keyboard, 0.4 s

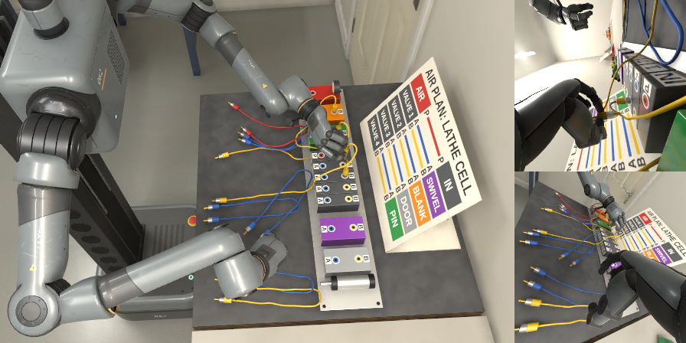R -30 1001 388, -1 100 0, 54 0 84, 39, tips 17 9 116, 27 84 117, 6 44 75, -13 40 67. L 193 1024 709, 85 41 -31, 18 33 93, 1, tips 16 -33 108, 25 -56 110, 6 -46 63, -14 -43 56. Base. Camera 1137, -4 84 54, 100 5 0

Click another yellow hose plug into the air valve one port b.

L> a6 f12 s8 x1
